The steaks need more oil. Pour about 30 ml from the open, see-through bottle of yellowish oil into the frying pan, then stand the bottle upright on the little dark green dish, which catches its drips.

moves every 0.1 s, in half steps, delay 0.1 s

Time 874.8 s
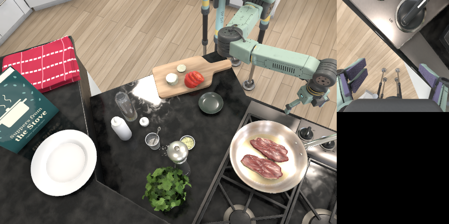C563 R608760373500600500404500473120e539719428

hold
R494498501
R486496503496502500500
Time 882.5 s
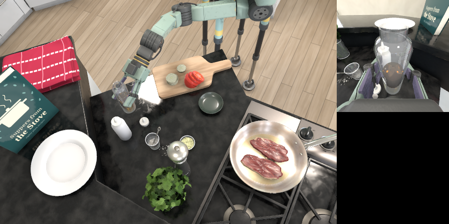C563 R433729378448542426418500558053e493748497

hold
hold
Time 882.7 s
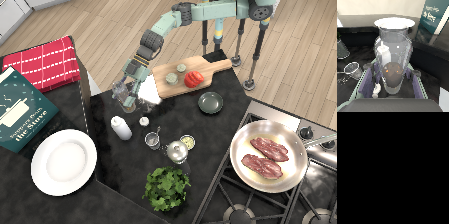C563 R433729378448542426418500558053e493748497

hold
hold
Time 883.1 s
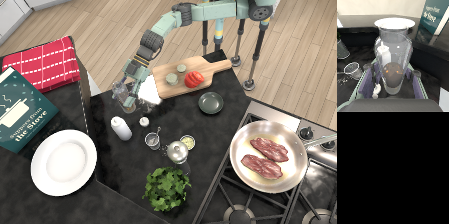C563 R433729378448542426418500558053e493748497

hold
R510496499502500502500
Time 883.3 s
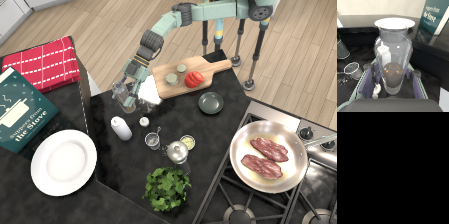C563 R433729378448542426418500558053e493748497

R523494496
R539490494502498504500
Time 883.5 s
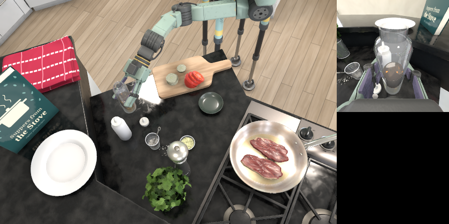C563 R435729378447542426418499558053e493747497

R553488491503496506500
R574482488505494509500
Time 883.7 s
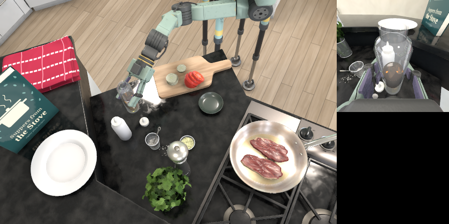C563 R439728377447542426418497557053e493747498

R592478485507494511500e500488498
R600478484507494511500
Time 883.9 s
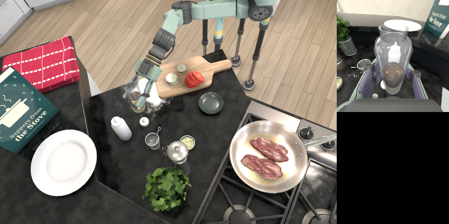C563 R448726376447541426417493555053e493746499

R598478482505494511500
R603476480507494513500
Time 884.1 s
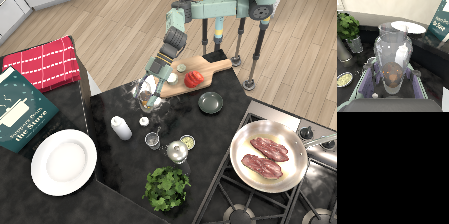C563 R461723373447541425416487553053e493743498

R600476482507494513500
R601478480507492511500
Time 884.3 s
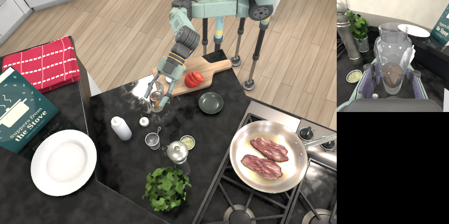C563 R469721372447540426416483551053e493741497

R599480476507492511500e508466463
R594484467507494513500e511466453
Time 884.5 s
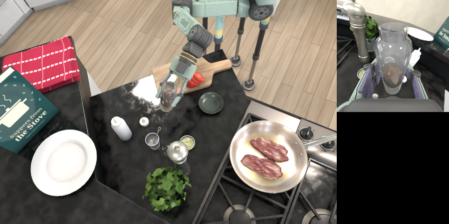C563 R480719370447540425415478548053e494737494

R591488457507494513500e514466445
R586492447507492513500e519464438
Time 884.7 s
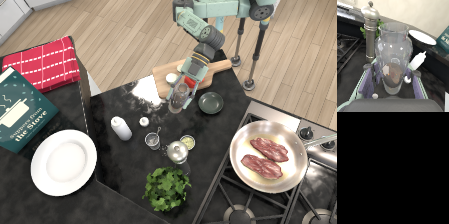C563 R490717366447539425415473546053e495734490

R585494438507492513500e523466430
R581498434507492513500e528468426
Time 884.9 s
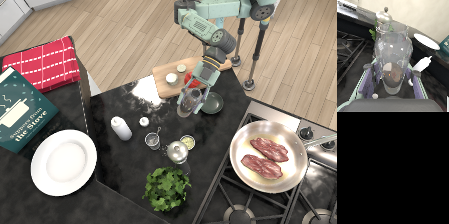C563 R499717360447538424416468543053e496730483

R579498434507492513500e532470427
R579498434509492513500e538472424
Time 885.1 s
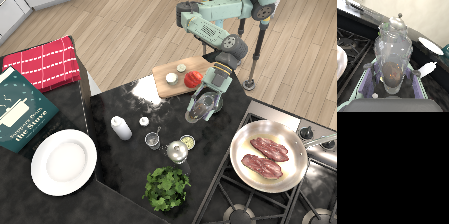C563 R510717350447538424416462539053e501725471

R579498434509492515500
R572500441506494517500
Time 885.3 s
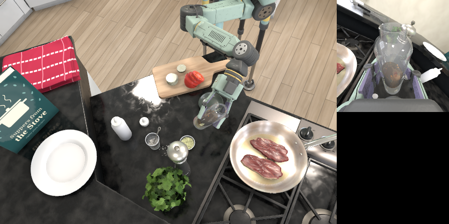C563 R517717345448538424417457536053e503723467

R561502450508496519500
R550506463510496523500
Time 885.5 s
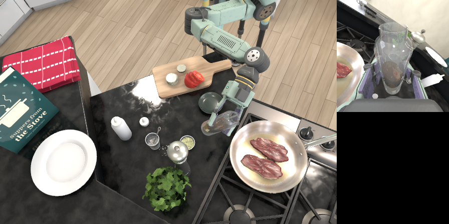C563 R524717339446537424419451533053e508720459

R541508472511496527500
R528510483511498529500
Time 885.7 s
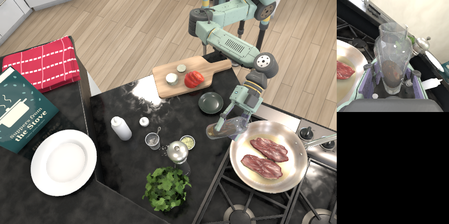C563 R529718335444535425424443530053e512718454

R521512490513500531500
R517514494513500533500e520486482
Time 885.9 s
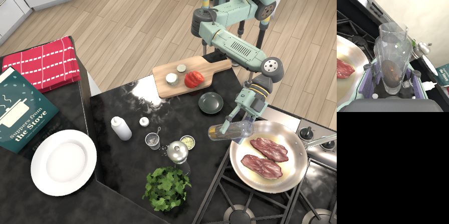C563 R532719333441531426431433527053e515715451

R517514496513498533500e518490484
R513516495513500533500
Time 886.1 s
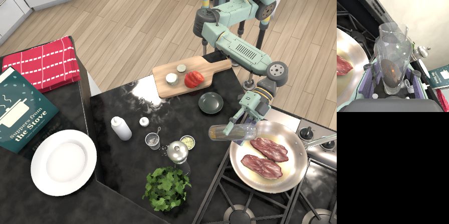C563 R534720332437527427440424524053e518714449

R513518495515500534500
R513520495515500534500
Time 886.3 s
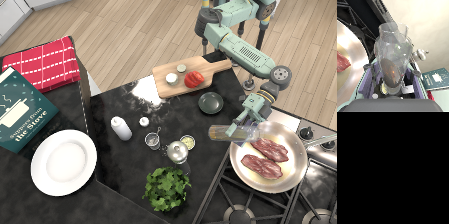C563 R535722332434522428450415520053e520712448

R510520497511500531500
R508518499509500527500
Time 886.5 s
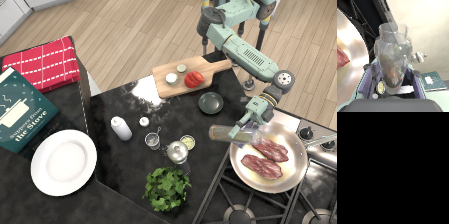C563 R536725331431518430461409515053e522711446

R508514499508500521500
R504508498507500515500
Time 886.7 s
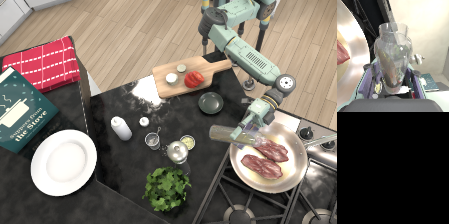C563 R537727331430513430470405512053e524710445

R502506498505500509500
hold
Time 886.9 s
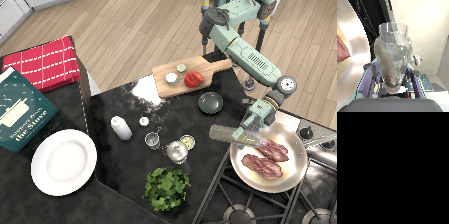C563 R537727331429511430474404510053e525709444

hold
hold
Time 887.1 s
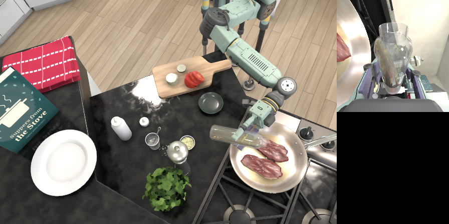C563 R538728331429511430475404509053e525709444

hold
hold
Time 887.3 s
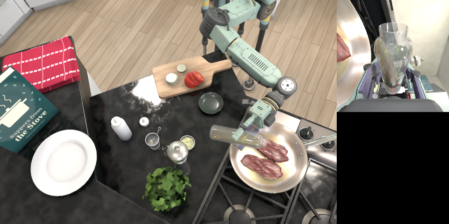C563 R538728331429512430475404509053e525709444

hold
R500498500500500502500
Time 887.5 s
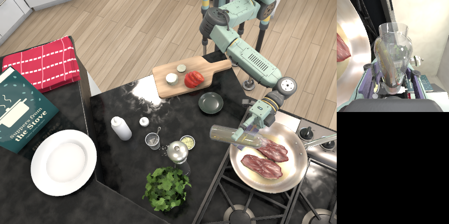C563 R537728331429512430475404509053e525709444

hold
hold
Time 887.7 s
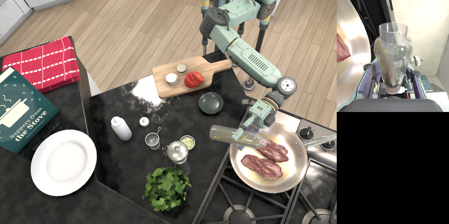C563 R537728331429511430476404510053e525709444

R500502502502500504500
R500506502503500508500
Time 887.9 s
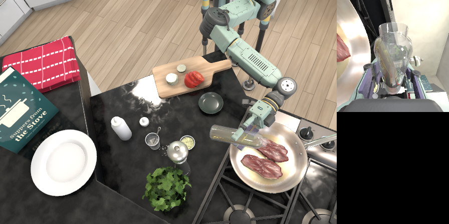C563 R537728331429511430476403510053e525709444

R500508500505500513500
R500506500505500515500
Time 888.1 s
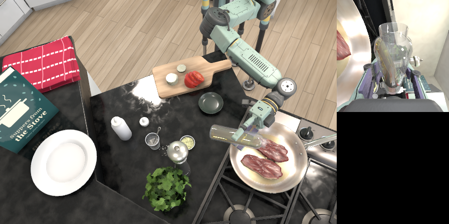C563 R537729331429509431479402508053e526709444

R500496500507500515500
R500488500507500515500e506494499
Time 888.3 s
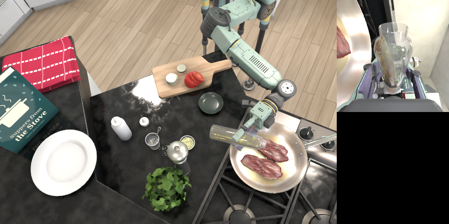C563 R537729331428507431485401506053e526709443

R502486500505500513500
R500492500503500510500
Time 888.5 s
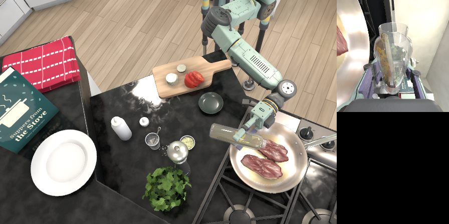C563 R537728331428505431490401504053e527708443

hold
R500498500502500502500
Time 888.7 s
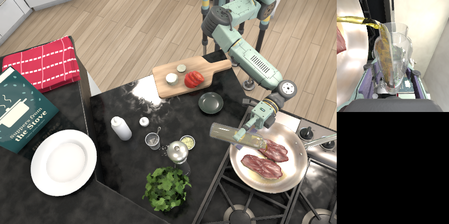C563 R537727331428503431493400503053e527707443

hold
hold
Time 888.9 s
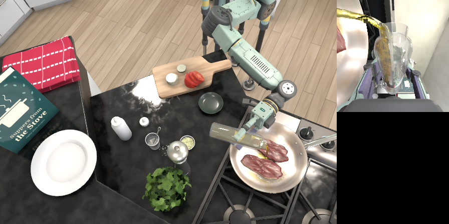C563 R537727331428503431494400502053e527707443

hold
hold
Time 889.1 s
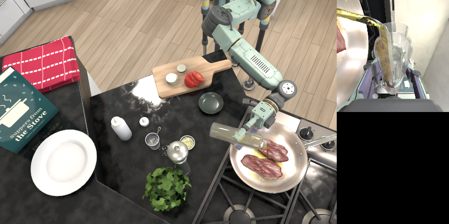C563 R537727331428503431494400502053e528707443

hold
hold
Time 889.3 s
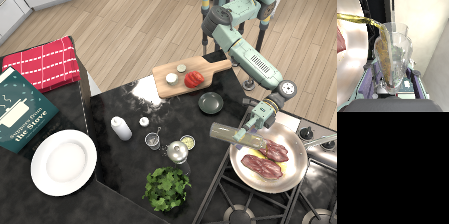C563 R537727331428503431494400502053e528707443

hold
hold
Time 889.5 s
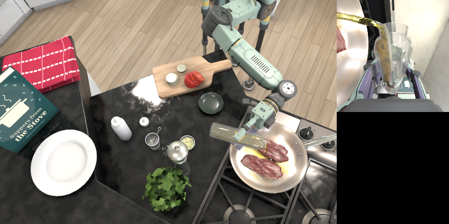C563 R537727331428503431494400502053e528707443

hold
R500500500
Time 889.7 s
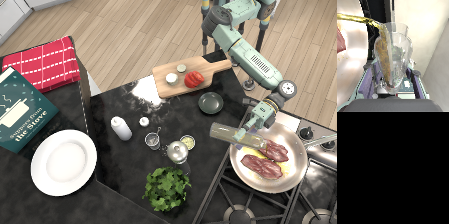C563 R537727331428503431494400502053e528707443

R500506502497500494500
R500510502493500485500
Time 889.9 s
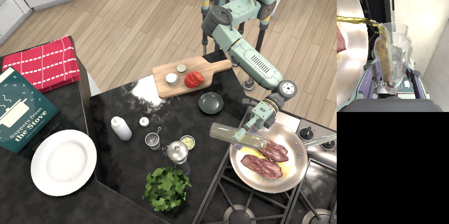C563 R537727331428503431493400503053e528707443

R500504500492500477500
R500496500491500473500
